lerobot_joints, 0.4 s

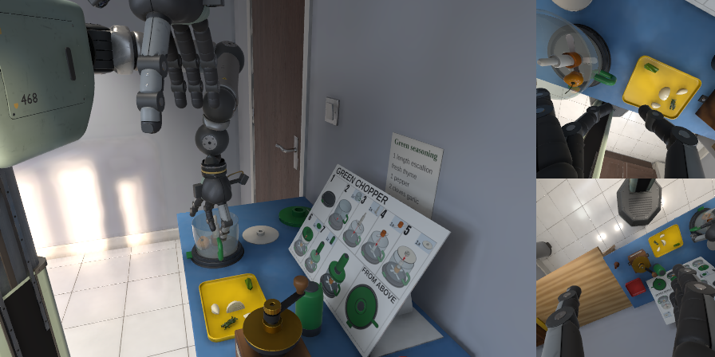R joints 154 34 -128 116 -72 46 72, 442 -201 1379, 0 0 -100, 0 100 0, 126, tips 0 -75 145, 23 74 147, 0 74 147, -23 74 147. L joints 86 38 -110 124 -73 -15 -55, 380 158 1015, 0 0 -100, 65 -76 0, 37, tips 0 28 145, 23 -101 131, 0 -26 147, -23 -101 130. Torso joints 927. Base. Camera 584 -583 1436, -9 93 -35, 100 10 -1
{"right_j1.pos": 154.2, "right_j2.pos": 34.0, "right_j3.pos": -128.3, "right_j4.pos": 116.1, "right_j5.pos": -71.7, "right_j6.pos": 46.5, "right_j7.pos": 71.8, "right_grip.pos": 100, "right_thumb_x.pos": 0.0, "right_thumb_y.pos": -75.3, "right_thumb_z.pos": 145.1, "right_index_x.pos": 23.0, "right_index_y.pos": 73.6, "right_index_z.pos": 146.7, "right_middle_x.pos": 0.0, "right_middle_y.pos": 73.6, "right_middle_z.pos": 146.7, "right_ring_x.pos": -23.0, "right_ring_y.pos": 73.6, "right_ring_z.pos": 146.7, "left_j1.pos": 86.5, "left_j2.pos": 37.9, "left_j3.pos": -110.1, "left_j4.pos": 124.1, "left_j5.pos": -72.7, "left_j6.pos": -14.6, "left_j7.pos": -54.8, "left_grip.pos": 29, "left_thumb_x.pos": 0.0, "left_thumb_y.pos": 27.9, "left_thumb_z.pos": 145.1, "left_index_x.pos": 23.0, "left_index_y.pos": -100.8, "left_index_z.pos": 130.9, "left_middle_x.pos": 0.0, "left_middle_y.pos": -26.4, "left_middle_z.pos": 147.1, "left_ring_x.pos": -23.0, "left_ring_y.pos": -101.4, "left_ring_z.pos": 130.0, "t1.pos": 926.8, "forward.pos": 0.0, "left.pos": 0.0, "turn_left.pos": 0.0}

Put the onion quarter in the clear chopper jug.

{"right_j1.pos": 154.1, "right_j2.pos": 34.1, "right_j3.pos": -128.2, "right_j4.pos": 116.3, "right_j5.pos": -71.7, "right_j6.pos": 46.4, "right_j7.pos": 71.9, "right_grip.pos": 100, "right_thumb_x.pos": 0.0, "right_thumb_y.pos": -75.3, "right_thumb_z.pos": 145.1, "right_index_x.pos": 23.0, "right_index_y.pos": 73.6, "right_index_z.pos": 146.8, "right_middle_x.pos": 0.0, "right_middle_y.pos": 73.6, "right_middle_z.pos": 146.8, "right_ring_x.pos": -23.0, "right_ring_y.pos": 73.6, "right_ring_z.pos": 146.8, "left_j1.pos": 81.0, "left_j2.pos": 21.0, "left_j3.pos": -111.3, "left_j4.pos": 104.3, "left_j5.pos": -67.9, "left_j6.pos": -14.1, "left_j7.pos": -62.8, "left_grip.pos": 29, "left_thumb_x.pos": 0.0, "left_thumb_y.pos": 27.5, "left_thumb_z.pos": 145.1, "left_index_x.pos": 23.0, "left_index_y.pos": -103.1, "left_index_z.pos": 129.4, "left_middle_x.pos": 0.0, "left_middle_y.pos": -26.2, "left_middle_z.pos": 147.1, "left_ring_x.pos": -23.0, "left_ring_y.pos": -102.4, "left_ring_z.pos": 129.0, "t1.pos": 927.7, "forward.pos": 0.1, "left.pos": -0.1, "turn_left.pos": 0.0}
